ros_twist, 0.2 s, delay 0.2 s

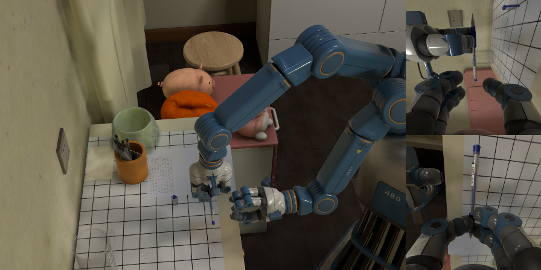R 563 -390 139, 5 -4 -100, 73 -68 7, 0, tips 0 -12 108, 15 9 112, -15 9 112. L 552 -298 130, 77 -64 0, 0 0 -100, 28, tips 0 26 116, 15 -25 118, -15 -25 118. Camera 1230 221 1248, -52 -48 -70, -66 75 -3

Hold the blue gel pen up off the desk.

right_twist: {linear: {x: 0.000, y: 0.000, z: 0.000}, angular: {x: 0.00, y: 0.00, z: 0.00}}
right_gripper: {position: 0.000}
right_thumb: {thumb_x: 0.000, thumb_y: 0.000, thumb_z: 0.000}
right_index: {index_x: 0.000, index_y: 0.000, index_z: 0.000}
right_middle: {middle_x: 0.000, middle_y: 0.000, middle_z: 0.000}
left_twist: {linear: {x: 0.000, y: 0.000, z: 0.000}, angular: {x: 0.00, y: 0.00, z: 0.00}}
left_gripper: {position: 0.028}
left_thumb: {thumb_x: 0.000, thumb_y: 0.000, thumb_z: 0.000}
left_index: {index_x: 0.000, index_y: 0.000, index_z: 0.000}
left_middle: {middle_x: 0.000, middle_y: 0.000, middle_z: 0.000}
